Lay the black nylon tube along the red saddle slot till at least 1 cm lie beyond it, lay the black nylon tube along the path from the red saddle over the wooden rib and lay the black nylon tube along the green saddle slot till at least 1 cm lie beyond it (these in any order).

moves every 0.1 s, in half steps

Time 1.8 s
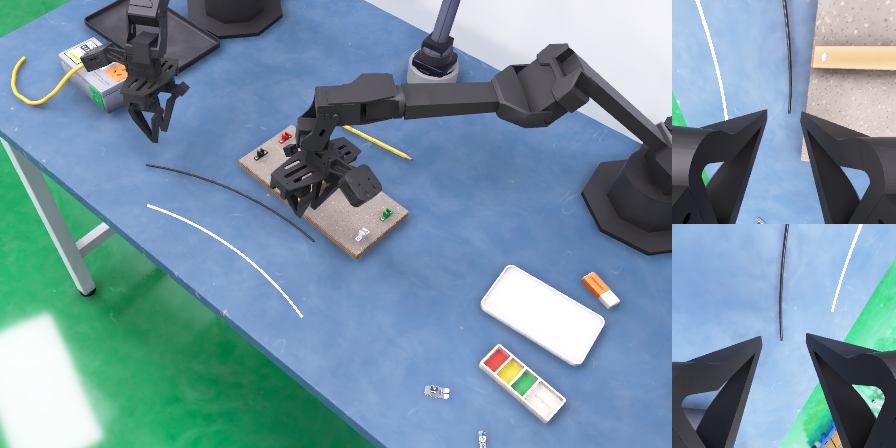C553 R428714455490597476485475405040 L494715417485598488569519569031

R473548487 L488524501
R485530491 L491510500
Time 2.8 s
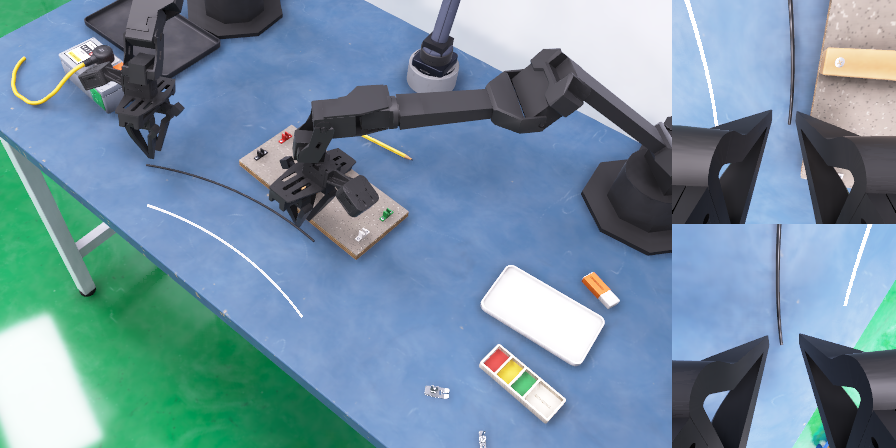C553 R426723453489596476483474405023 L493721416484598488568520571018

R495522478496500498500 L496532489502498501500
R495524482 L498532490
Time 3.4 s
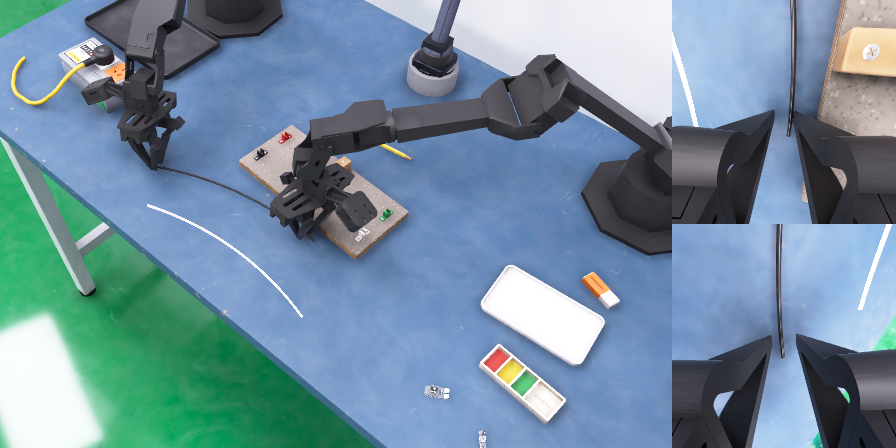C553 R426729452491597476483475405022 L493728415485598488567519572018

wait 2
R498500499498500499490 L495500497499500502494
R498500499498500499478 L495502497499500502482
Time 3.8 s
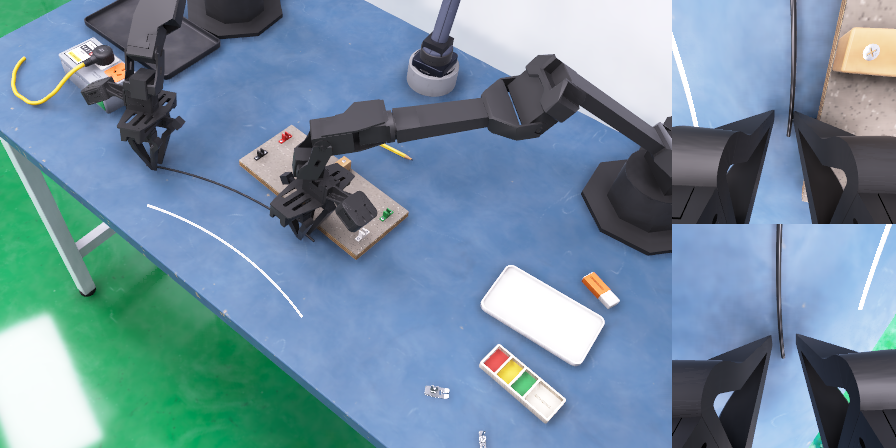C553 R426729452491597476483475405018 L493728415486598488567519572015

R497500497 L494504495
R495498496 L493502492500498504500
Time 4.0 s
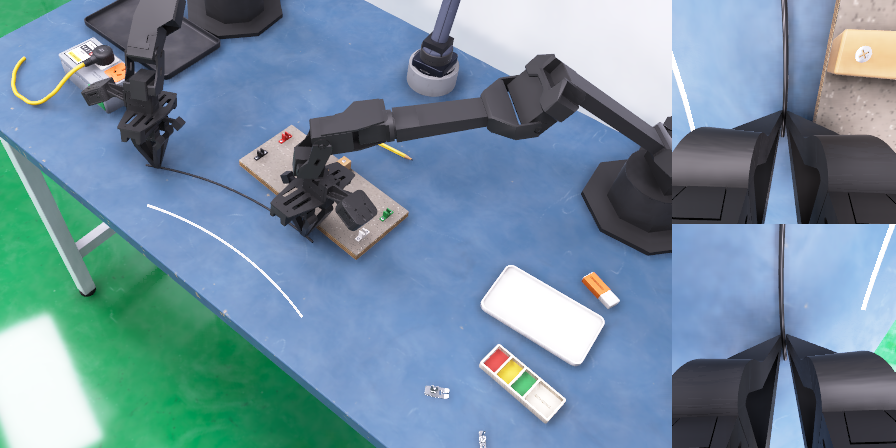C553 R426729452491597476483475405003 L493729416486598488567518572003

hold
L493502490
hold
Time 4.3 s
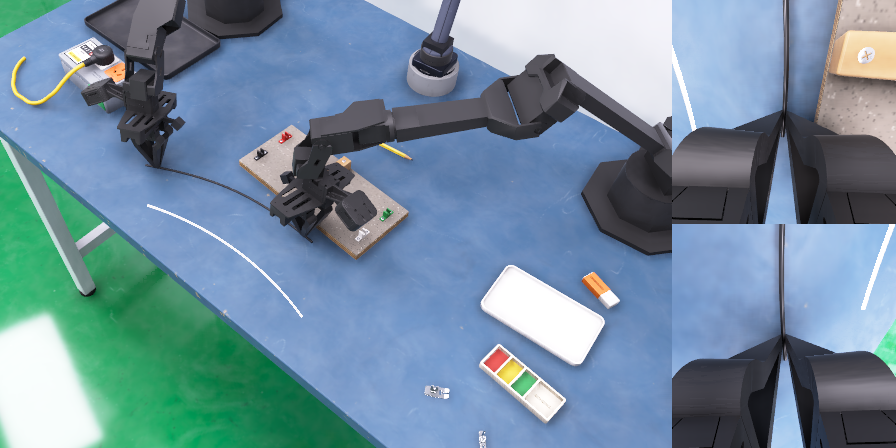C553 R426729452491597476483475405003 L493729416486598488567519572003

hold
R502464490495500502500 L495464496499500506500
R509432486493500501500 L500428500
R522408490495502497500 L510402498504502506500
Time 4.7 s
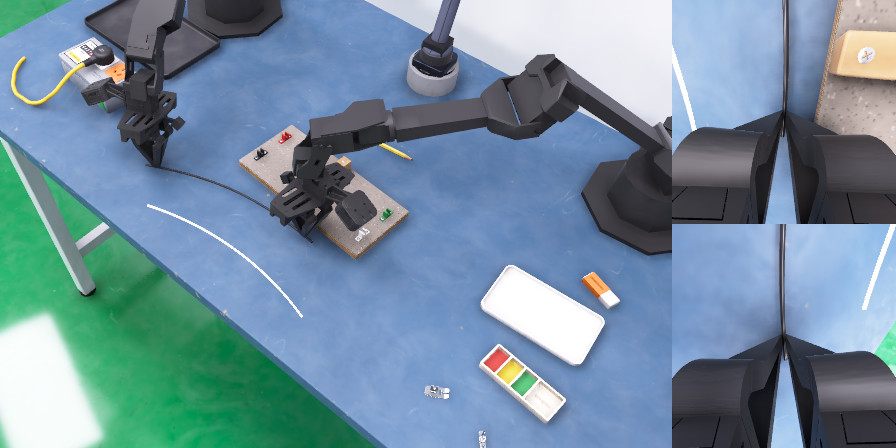C553 R426729452491597477482476404003 L493728416486598488567518572003

R538388493496506494500 L523380498506502505500
R557388505504512486500 L537374497516504503500
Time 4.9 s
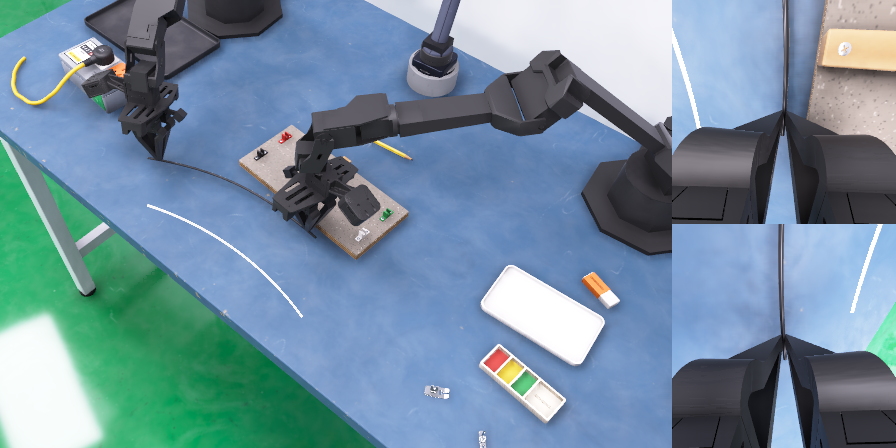C553 R428723453492597478481477404003 L495723416487599490568516571003

R581400515512518479500 L554386498523506498500
R603422526523522473500 L569404503530510492500
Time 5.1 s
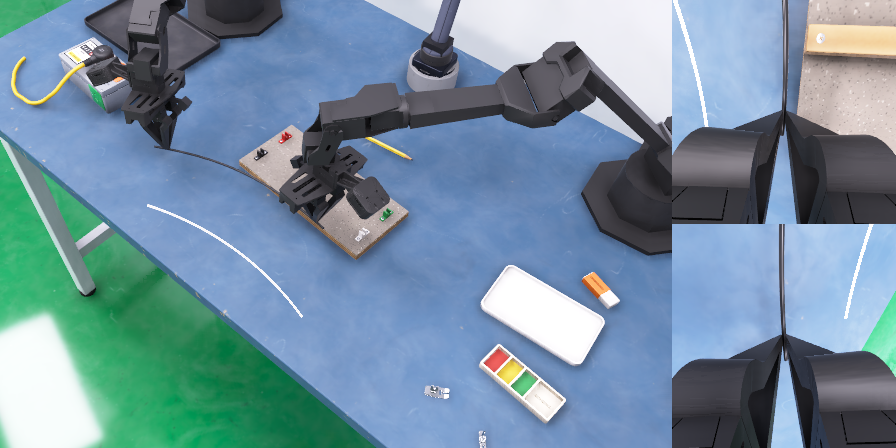C553 R433718455496599484475483405003 L499717416489599495570511571003

R615442531530526468500 L581418506536512488500
R625454536534528465500 L586430509539514487500
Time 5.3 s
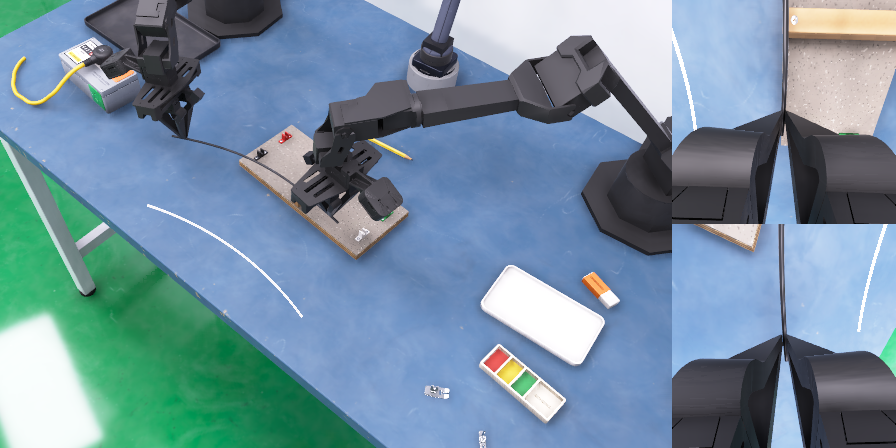C553 R441714458503600493467495406003 L506714416494600505572501569003

R627464539536530464500 L588442510542514486500
R629482544536528466500 L588456510542512486500
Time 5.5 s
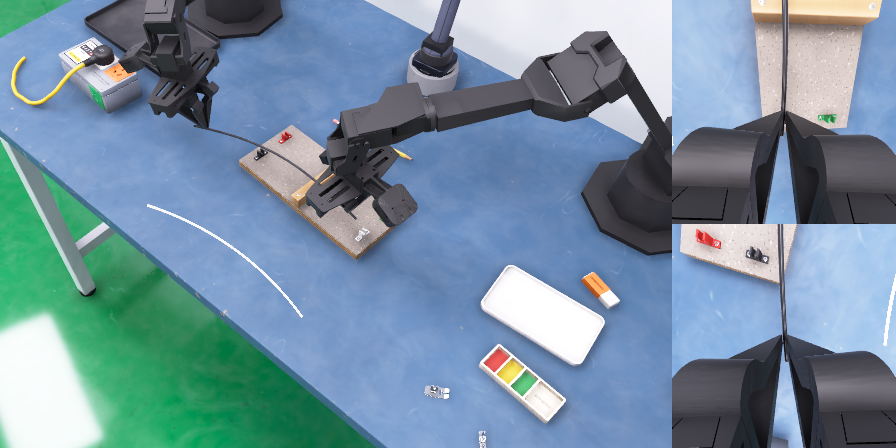C553 R450712462512599503458508410003 L513712416501599516575489565003

R628500548535526468500 L585468511539512487500
R620512540528520473500 L575480508530510492500
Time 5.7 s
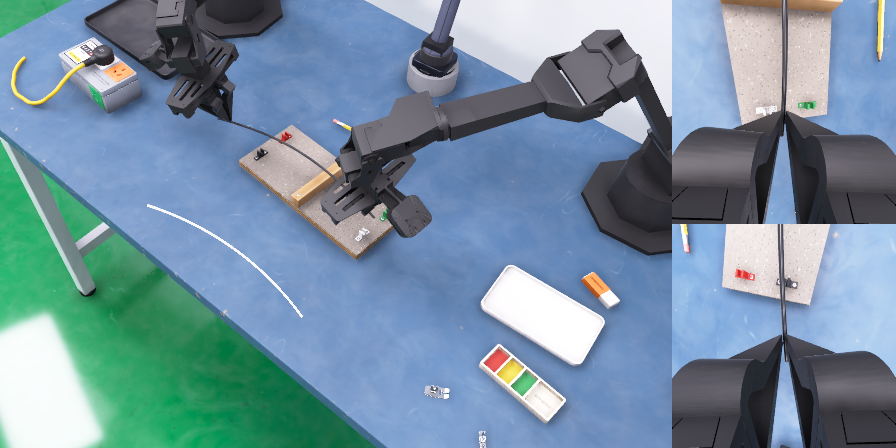C553 R460712466521597512452521415003 L520712416507596527576477561003

R607522536522516477500 L564490510523506498500
R586528529513510486500 L549498509515504500500
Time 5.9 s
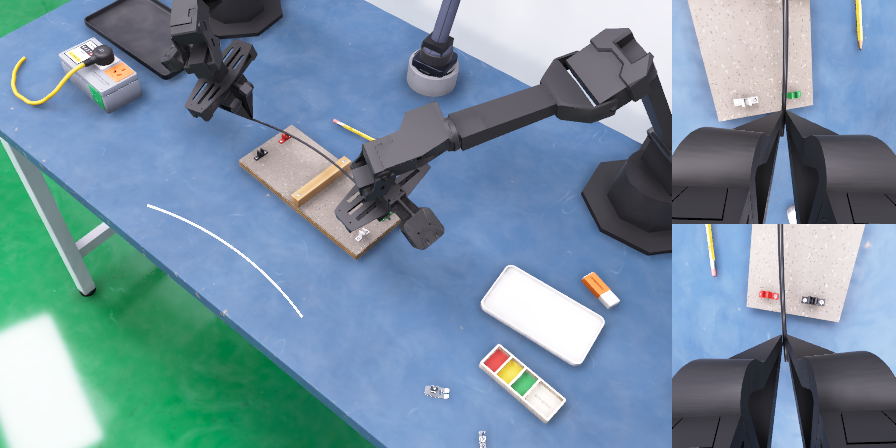C553 R468714469528594518450530419003 L526713417511593534576470557003

R565532521506506492500 L535506510
R543532511 L522516510503500503500
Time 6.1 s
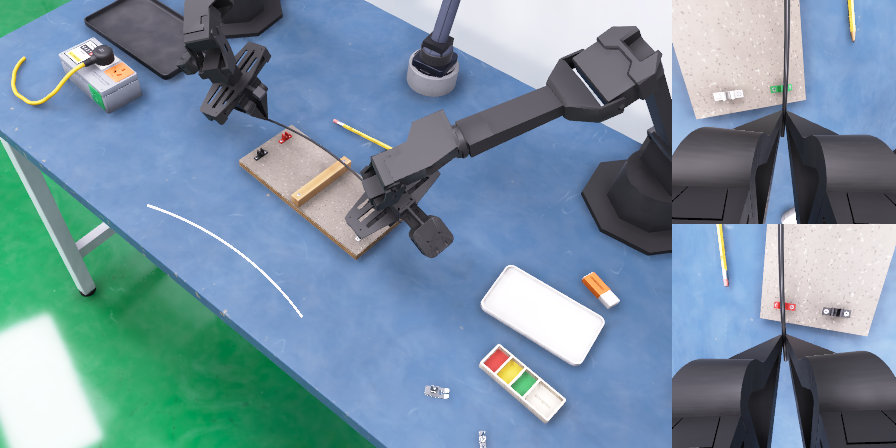C553 R474716472531593520449534421003 L530716417513592537576467555003

R529528504 L513522510501500503500
L503510508
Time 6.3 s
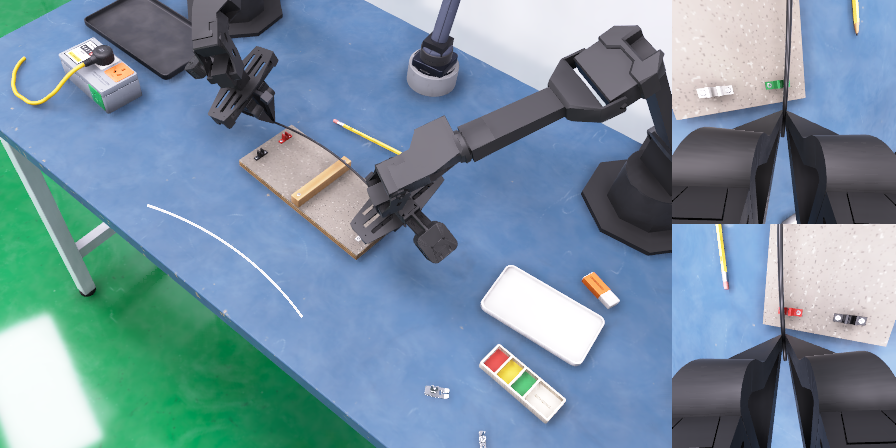C553 R476719472531593521449535421003 L532720418514592538576466555003

R510506498 L497498505
hold
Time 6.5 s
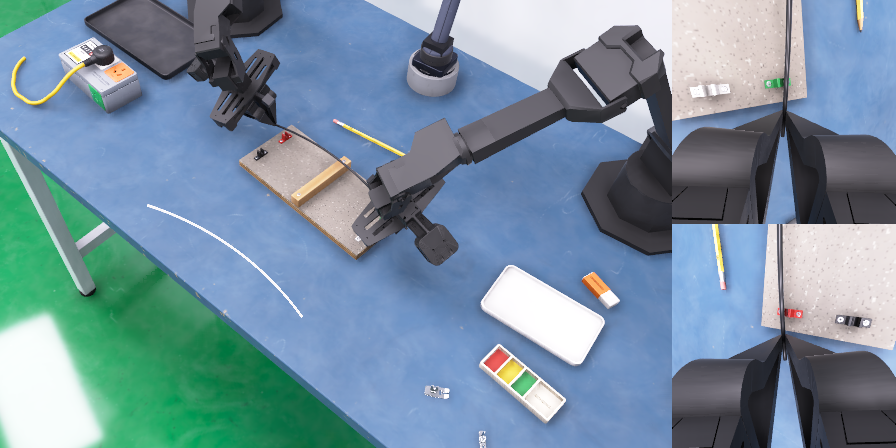C553 R476720473531593520449535421003 L533721418514592538576466555003

hold
hold
R508500497 L496492505
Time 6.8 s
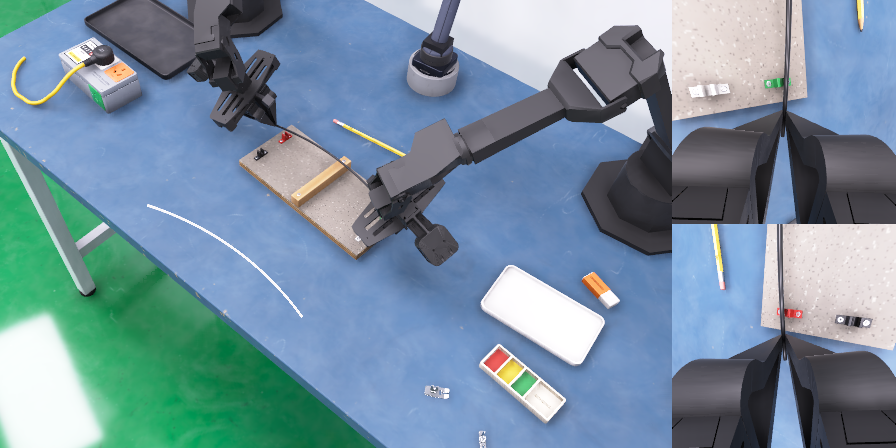C553 R476721473531593520449534421003 L533721418514592538576466555003

R507504499 L495496506
R508510502 L497502507
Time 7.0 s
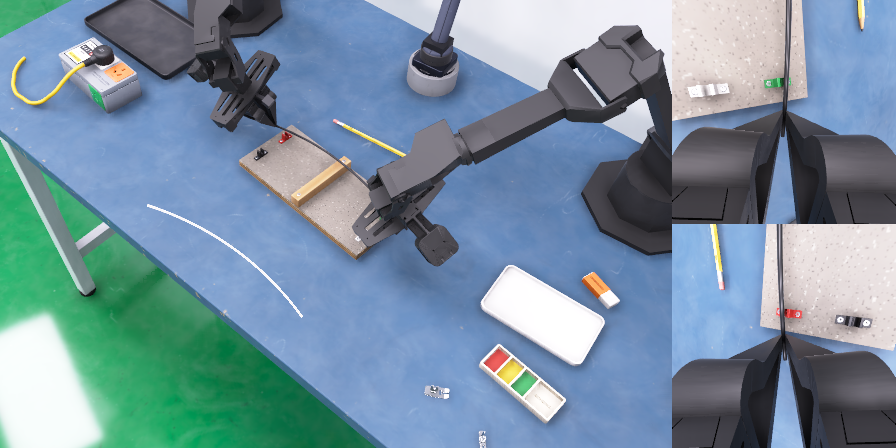C553 R476721473531593520448534422003 L533721418514592538576466555003

R507514503 L497506507
R507516503 L498510508
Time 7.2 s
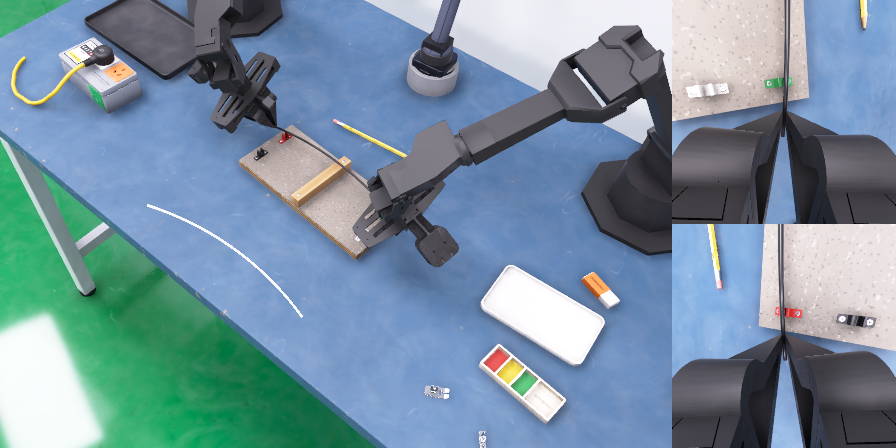C553 R477722473531593520448535422003 L533722418513592538576466556003

R505516503 L499512506
R504512500 L497512505
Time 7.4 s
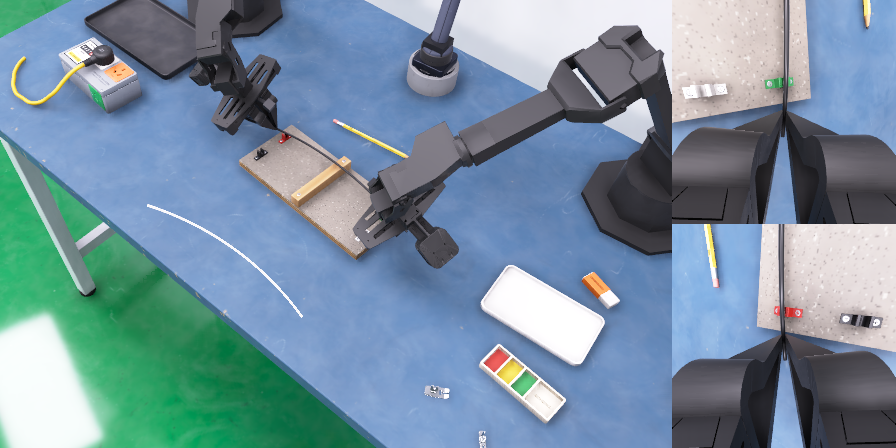C553 R477724473531593520449535422003 L533723418513592538576467555003

R503510499 L497510503
R501508498 L495506502
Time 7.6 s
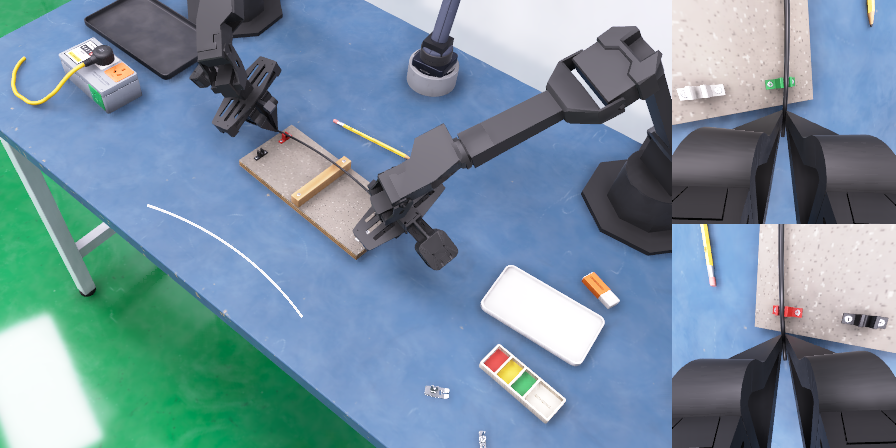C553 R477725474531593520449535421003 L533725418513592538576467555003

R501506498 L497504501
hold
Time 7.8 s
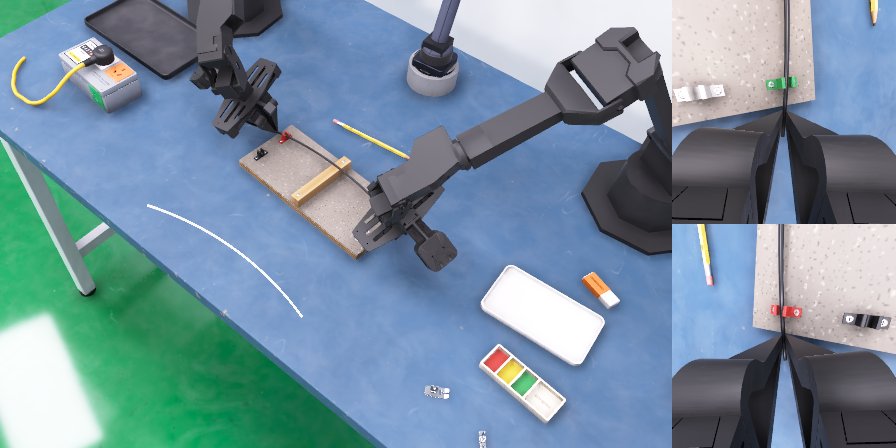C553 R477726474531593520449534421003 L533726418513592538576467555003

hold
hold
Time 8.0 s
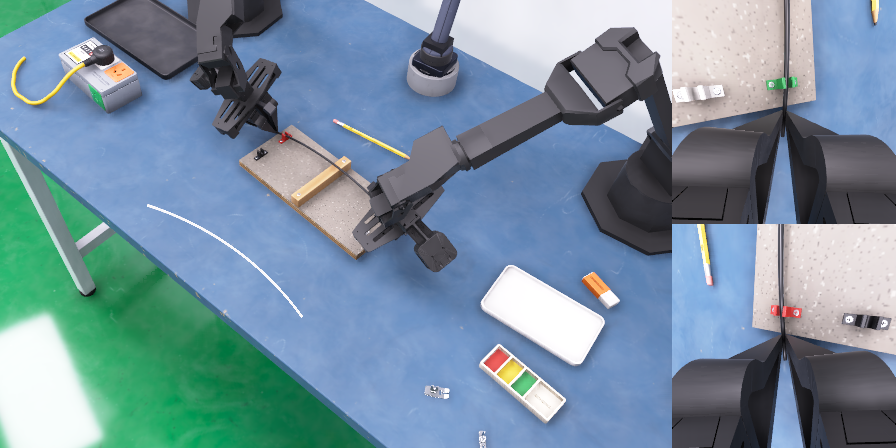C553 R477726474531593520449534421003 L533726418513592538577467555003

R501496498498502499510 L495490502499500502511
R499494497 L493486501500500504500
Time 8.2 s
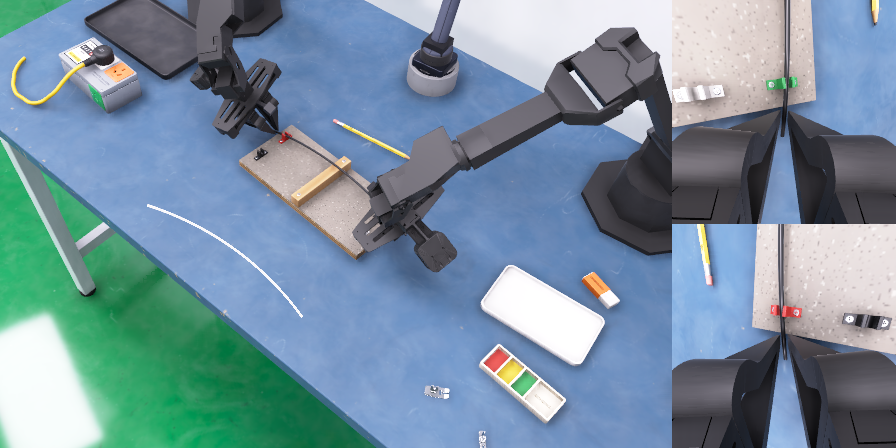C553 R477726474531593520449534421012 L533726418513592538577467555011

R500488496496500498500 L493480501
R500482496 L491476500499500506500
R498478495494500499500 L487466499498500508500
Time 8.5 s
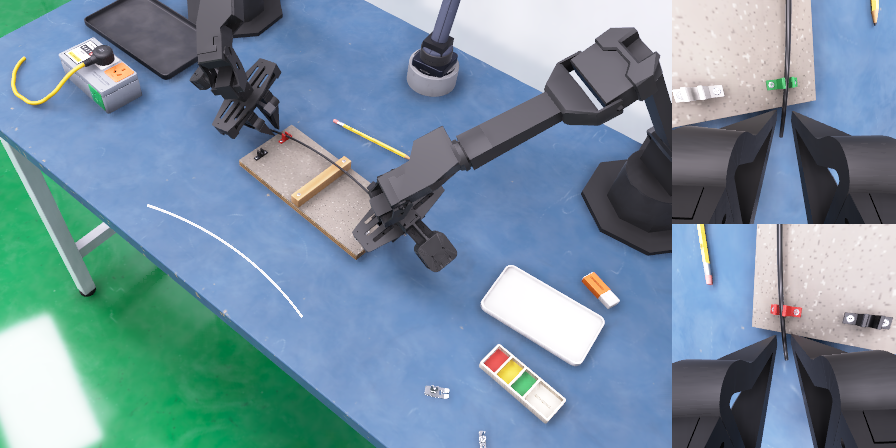C553 R477726474532593520449535421013 L533726418513592538577467555014

R499470493 L484456497498500510500
R494458489492500498500 L481442493
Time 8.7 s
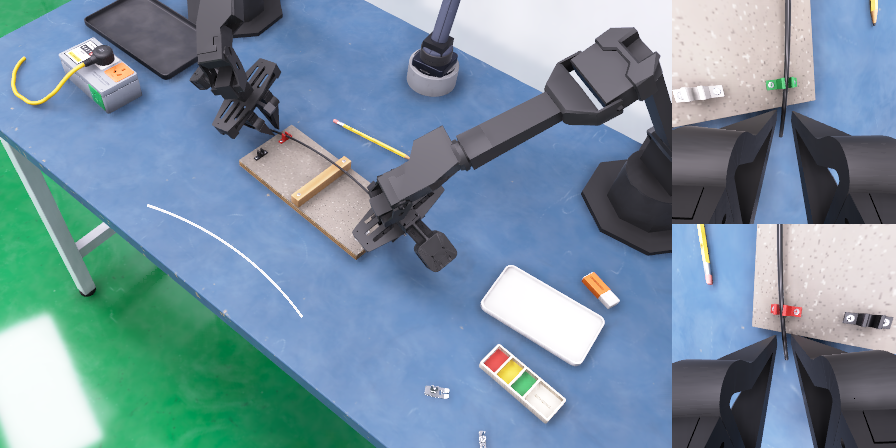C553 R477726474531593520449535421013 L533725418513592538577467555014

R492440483489500499517 L481428489497500512517
R490416489488502503500 L491408487492498512500
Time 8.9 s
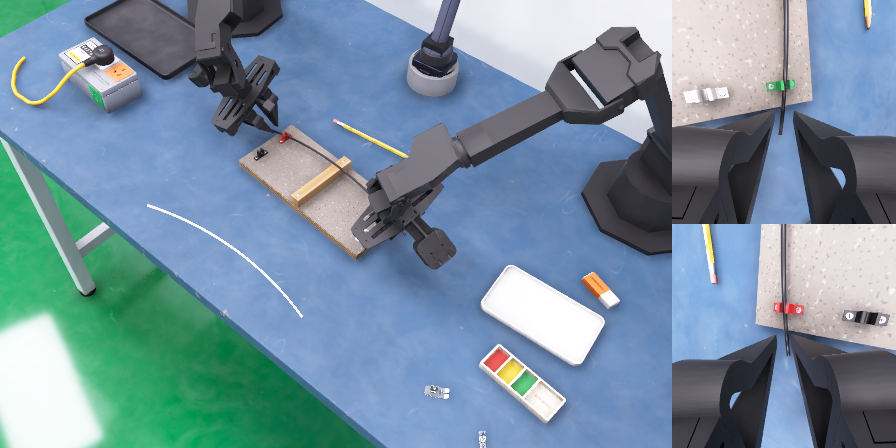C553 R476724474532593520449534421017 L532723418513592538577467555021

R489394499484502506527 L500390485489496515523
R487376509480504510500 L508372484483496518500
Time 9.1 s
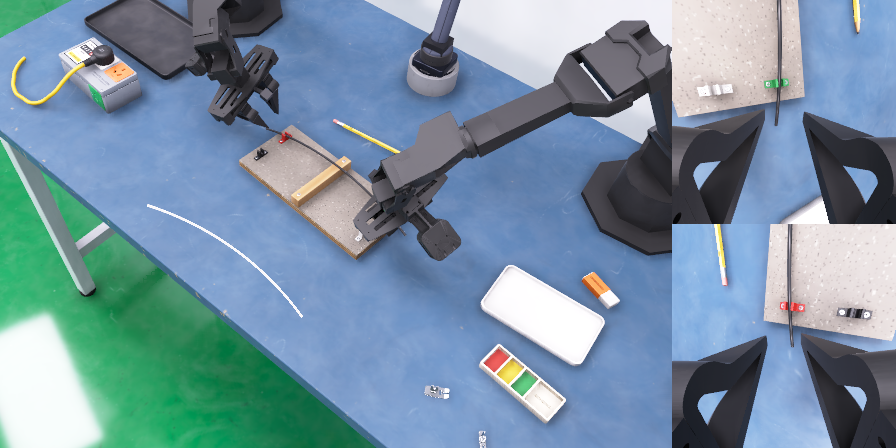C553 R475717474530594518448531421035 L532716417510593535577470556039

R483370512476502513500 L513364486482496520500
R485384513476502513500 L512378488479496521500
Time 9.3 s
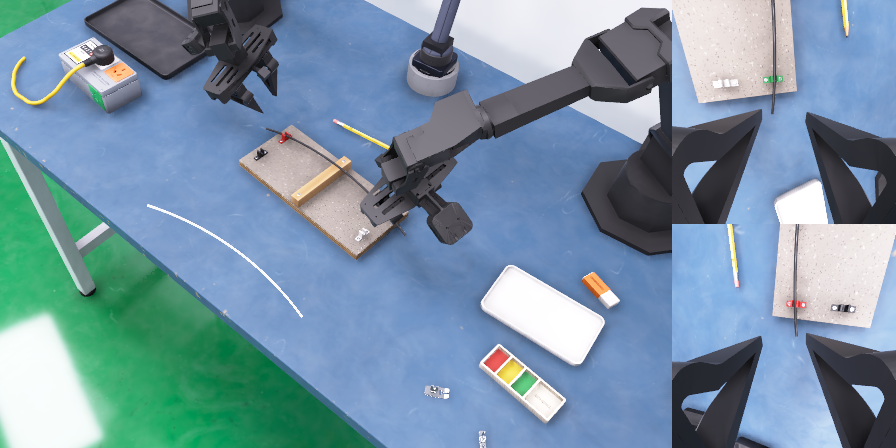C553 R474708475527596512446525420040 L534707416506595531577476559040

R489404510479502512500 L509398491482496520500
R493434506 L505428494486498516500
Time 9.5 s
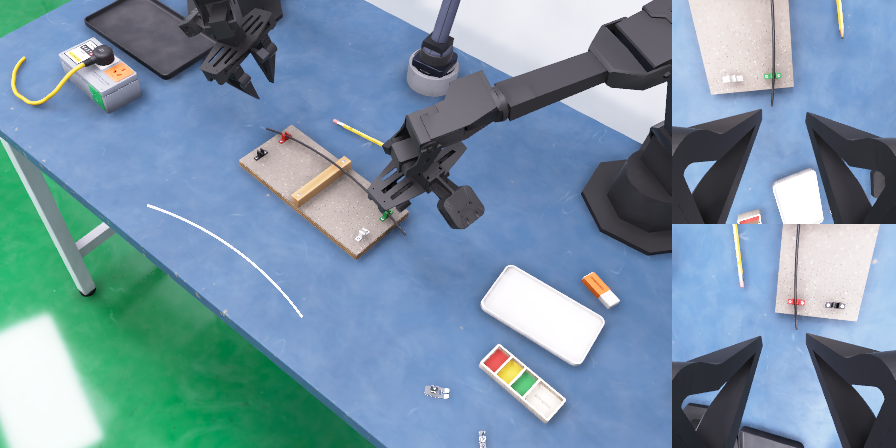C553 R473702476523597507445520419040 L534701415503596526577482561040

hold
hold
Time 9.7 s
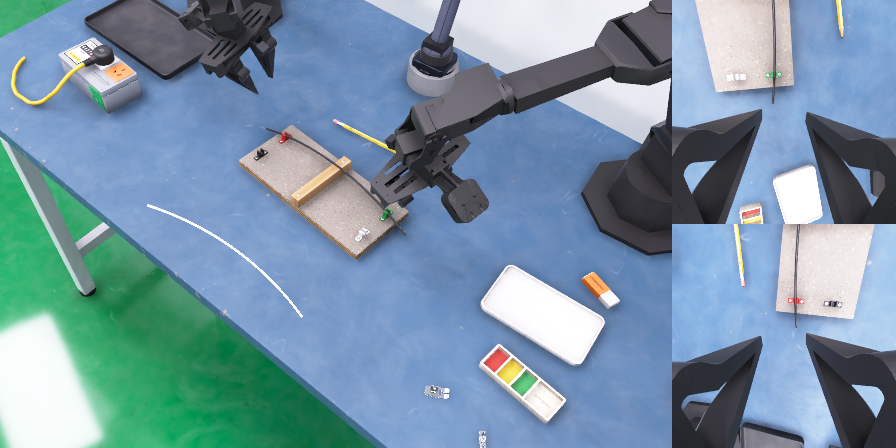C553 R472701476522597507444518419040 L535700415502597525577483561040

R500476500493500501500
L499472502
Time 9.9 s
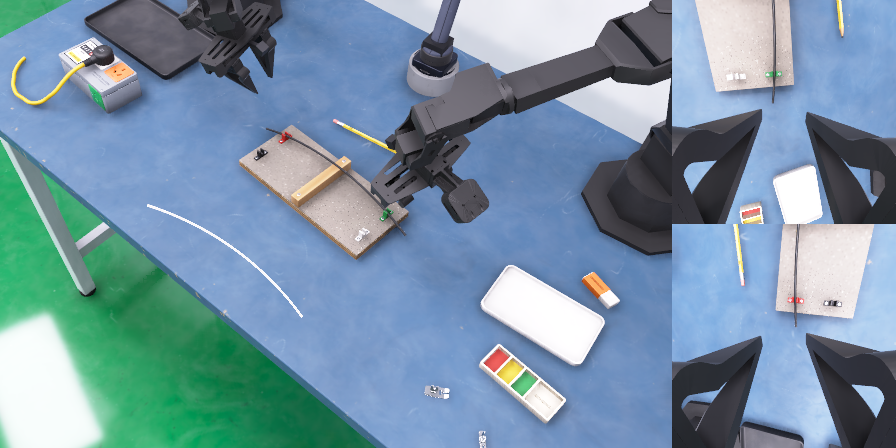C553 R472701476522597506444518419040 L535700415502597525577483561040

hold
hold
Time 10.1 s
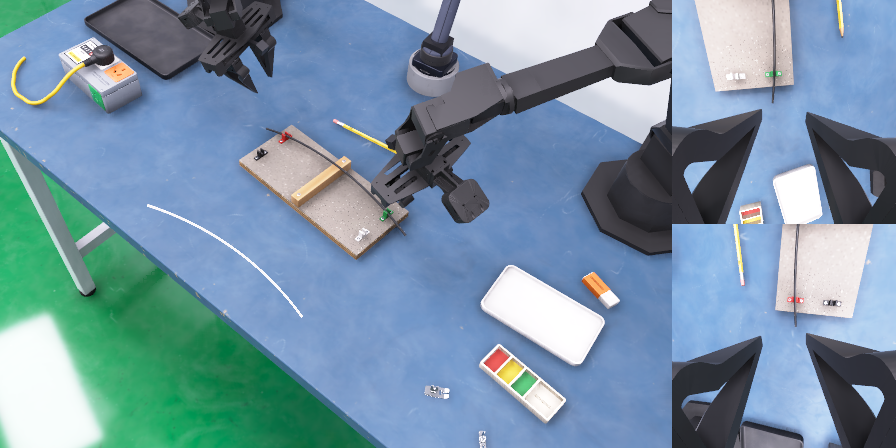C553 R472701476522597506444518419040 L535700415502597525577483561040

hold
hold
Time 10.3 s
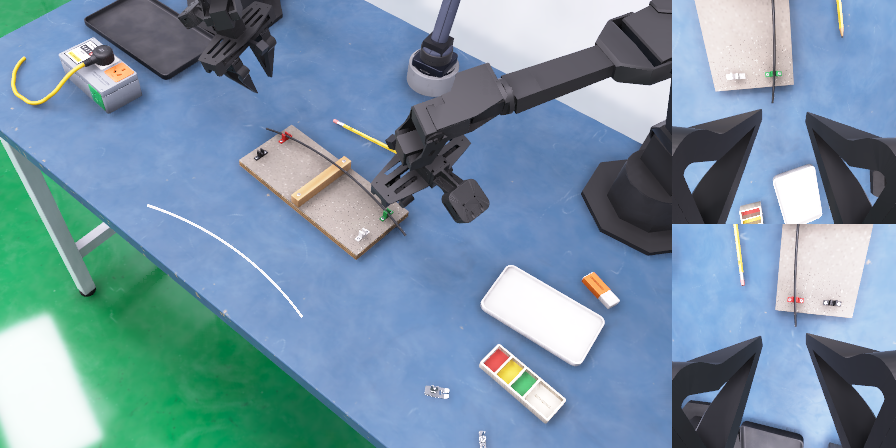C553 R472701476522597506444518419040 L535700415502597525577483561040

hold
hold
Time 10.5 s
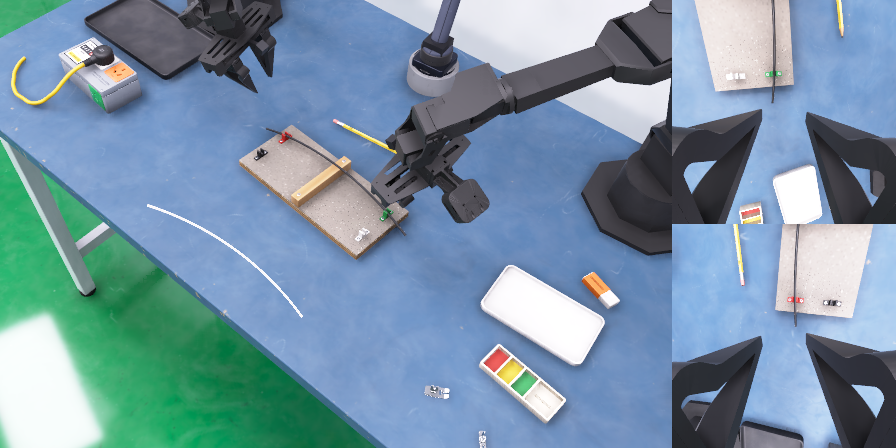C553 R472701476522597506444518419040 L535700415502597525577483561040

hold
hold
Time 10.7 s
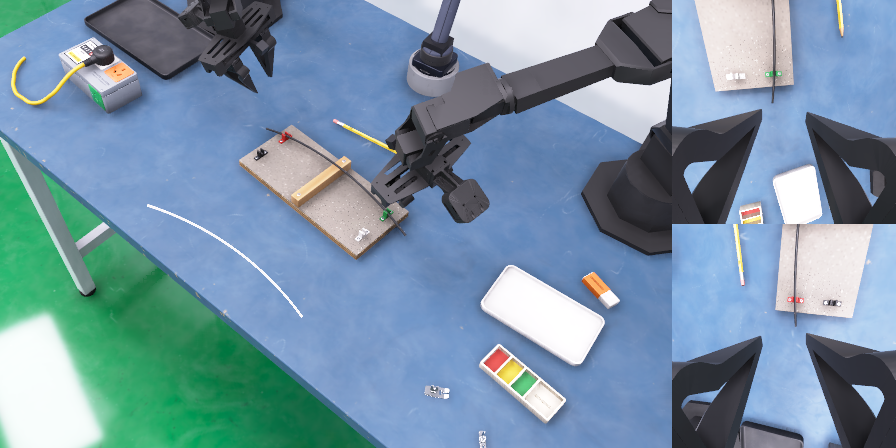C553 R472701476522597506444518419040 L535700415502597525577483561040

done
